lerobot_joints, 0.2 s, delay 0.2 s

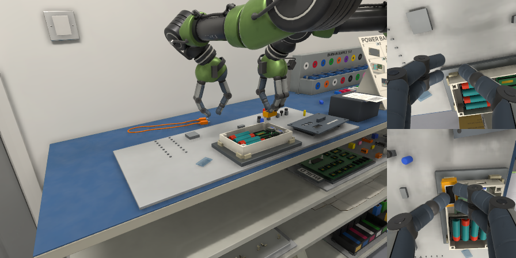R joints -47 -1 93 -29 -65 -130, 404 58 101, -1 0 -100, -100 -5 1, 4, tips 0 -11 145, 12 10 147, -12 10 147. L joints 9 6 86 37 -107 71, 476 217 104, 0 0 -100, -29 -96 0, 17, tips 0 18 146, 12 -16 147, -12 -17 146. Torso joints 803. Base. Camera -104 566 308, 84 -41 -36, -46 -89 -7
{"right_j1.pos": -47.1, "right_j2.pos": -1.0, "right_j3.pos": 93.5, "right_j4.pos": -29.1, "right_j5.pos": -65.1, "right_j6.pos": -129.7, "right_grip.pos": 3, "right_thumb_x.pos": 0.0, "right_thumb_y.pos": -10.5, "right_thumb_z.pos": 145.4, "right_index_x.pos": 11.5, "right_index_y.pos": 10.1, "right_index_z.pos": 147.1, "right_middle_x.pos": -11.5, "right_middle_y.pos": 10.2, "right_middle_z.pos": 146.9, "left_j1.pos": 8.8, "left_j2.pos": 5.8, "left_j3.pos": 85.9, "left_j4.pos": 37.4, "left_j5.pos": -107.4, "left_j6.pos": 70.8, "left_grip.pos": 14, "left_thumb_x.pos": 0.0, "left_thumb_y.pos": 17.8, "left_thumb_z.pos": 145.7, "left_index_x.pos": 11.5, "left_index_y.pos": -16.5, "left_index_z.pos": 146.6, "left_middle_x.pos": -11.5, "left_middle_y.pos": -16.6, "left_middle_z.pos": 146.4, "t1.pos": 802.5, "forward.pos": 0.0, "left.pos": 0.0, "turn_left.pos": 0.0}

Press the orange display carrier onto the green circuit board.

{"right_j1.pos": -55.0, "right_j2.pos": 4.3, "right_j3.pos": 83.5, "right_j4.pos": -33.8, "right_j5.pos": -66.1, "right_j6.pos": -117.7, "right_grip.pos": 0, "right_thumb_x.pos": 0.0, "right_thumb_y.pos": -0.3, "right_thumb_z.pos": 140.8, "right_index_x.pos": 11.5, "right_index_y.pos": 1.3, "right_index_z.pos": 143.3, "right_middle_x.pos": -11.5, "right_middle_y.pos": 1.5, "right_middle_z.pos": 143.1, "left_j1.pos": 8.7, "left_j2.pos": 5.8, "left_j3.pos": 85.9, "left_j4.pos": 37.4, "left_j5.pos": -107.4, "left_j6.pos": 70.8, "left_grip.pos": 14, "left_thumb_x.pos": 0.0, "left_thumb_y.pos": 18.3, "left_thumb_z.pos": 146.1, "left_index_x.pos": 11.5, "left_index_y.pos": -16.9, "left_index_z.pos": 146.5, "left_middle_x.pos": -11.5, "left_middle_y.pos": -16.8, "left_middle_z.pos": 147.1, "t1.pos": 802.5, "forward.pos": 0.0, "left.pos": -0.2, "turn_left.pos": 0.0}
